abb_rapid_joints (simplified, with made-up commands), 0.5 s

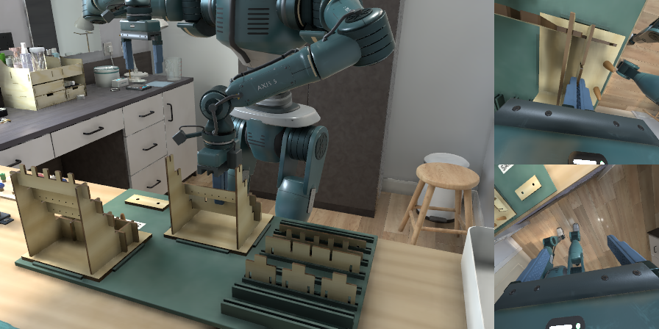R joints 87 59 -72 138 -80 101 -100, 298 -199 312, 1 0 -100, 0 -100 0, 110. L joints 81 42 -110 101 78 -66 -12, 432 185 83, 1 0 -100, -97 -26 0, 3. Torso joints 485. Base. Camera 1035 727 487, -73 -57 -38, -61 79 -1
T_ROB_R: MoveAbsJ [87.4,58.7,-72.5,138.0,-79.7,101.2,-100.0], v10, fine, tool0;
T_ROB_R: g_MoveTo 110.0;
T_ROB_L: MoveAbsJ [81.4,41.6,-110.1,101.0,77.7,-65.8,-11.7], v10, fine, tool0;
T_ROB_L: g_MoveTo 3.2;
Set_torso [484.6];
Set_base [0.0,0.0,0.0];

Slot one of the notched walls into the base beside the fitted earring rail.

T_ROB_R: MoveAbsJ [87.5,58.7,-72.5,137.9,-79.7,101.3,-100.0], v10, fine, tool0;
T_ROB_L: MoveAbsJ [79.9,40.7,-110.5,99.6,76.7,-64.7,-11.7], v30, fine, tool0;
T_ROB_L: g_MoveTo 0.0;
Set_base [-0.1,-0.1,0.0];
